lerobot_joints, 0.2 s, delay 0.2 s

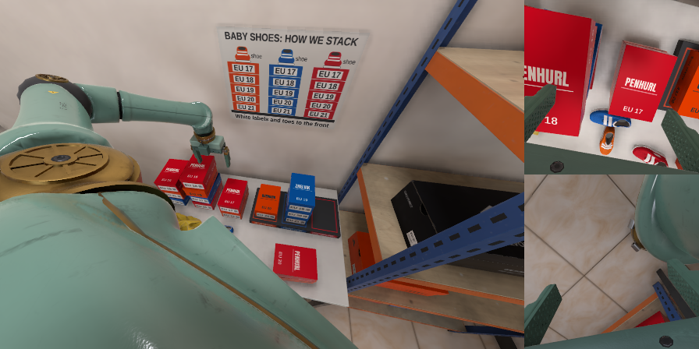R joints -11 19 -45 35 22 -15 35, 26 -310 561, 0 1 -100, 1 100 1, 110. L joints 70 88 -94 100 105 -75 -115, 328 516 996, 0 -1 -100, 50 -87 1, 110. Torso joints 473. Base. Head 41 50. Camera 86 51 1506, 48 42 -77, 65 -76 0
{"right_j1.pos": -10.5, "right_j2.pos": 19.2, "right_j3.pos": -45.4, "right_j4.pos": 35.4, "right_j5.pos": 21.8, "right_j6.pos": -15.2, "right_j7.pos": 35.3, "right_grip.pos": 100, "left_j1.pos": 69.5, "left_j2.pos": 87.6, "left_j3.pos": -94.5, "left_j4.pos": 100.4, "left_j5.pos": 104.9, "left_j6.pos": -74.6, "left_j7.pos": -115.1, "left_grip.pos": 100, "t1.pos": 473.2, "forward.pos": 0.0, "left.pos": 0.0, "turn_left.pos": 0.0, "pan.pos": 40.9, "tilt.pos": 50.4}

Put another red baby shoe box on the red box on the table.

{"right_j1.pos": -10.5, "right_j2.pos": 19.2, "right_j3.pos": -45.4, "right_j4.pos": 35.4, "right_j5.pos": 21.9, "right_j6.pos": -15.2, "right_j7.pos": 35.3, "right_grip.pos": 100, "left_j1.pos": 66.8, "left_j2.pos": 94.0, "left_j3.pos": -94.5, "left_j4.pos": 92.5, "left_j5.pos": 110.2, "left_j6.pos": -70.6, "left_j7.pos": -132.3, "left_grip.pos": 100, "t1.pos": 473.2, "forward.pos": 0.2, "left.pos": 0.0, "turn_left.pos": 0.0, "pan.pos": 40.9, "tilt.pos": 50.4}
